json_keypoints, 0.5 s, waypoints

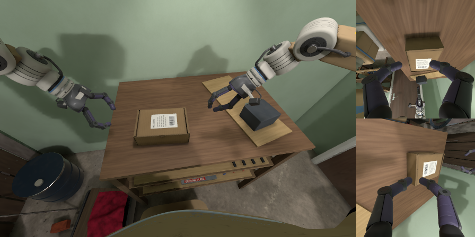R 425 -196 178, 5 64 -77, 5 76 64, 14, tips 0 -15 146, 0 15 147. L 445 180 167, 0 -51 -86, 100 -7 4, 56, tips 0 37 136, 0 -36 136. Base. Head -9 50. Camera 96 -11 542, 63 -9 -77, -15 -99 0
{"right": {"points": [419.5, -273.2, 269.8, 424.6, -209.2, 167.0, 426.4, -183.4, 188.8], "thumb": [0.0, -15.3, 145.9], "index": [0.0, 15.1, 146.8]}, "left": {"points": [444.5, 240.1, 270.7, 482.7, 176.8, 168.8, 406.5, 182.2, 165.5], "thumb": [0.0, 37.1, 135.7], "index": [0.0, -35.9, 136.1]}, "base": [0.0, 0.0, 0.000], "head": [-0.149, 0.881]}

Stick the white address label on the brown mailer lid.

{"right": {"points": [420.0, -273.6, 269.0, 425.1, -209.8, 166.1, 427.0, -183.6, 188.1], "index": [0.0, 15.5, 147.1]}, "left": {"points": [445.0, 243.4, 272.9, 482.1, 180.5, 170.4, 406.5, 186.1, 167.7], "thumb": [0.0, 35.8, 135.2], "index": [0.0, -36.0, 135.9]}, "base": [0.0, 0.1, 0.000], "head": [-0.146, 0.880]}
